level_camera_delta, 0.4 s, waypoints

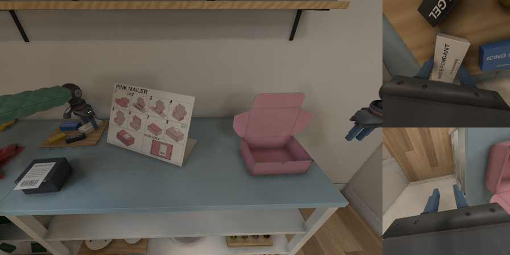R 642 418 519, -1 99 14, -100 0 -6, 34. L -560 539 780, 7 99 12, -90 1 44, 56. Base. Head -2 35. Camera 565, 0 58 81, 100 0 0

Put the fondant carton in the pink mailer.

R500500500 L500448497500500500490 B500500500
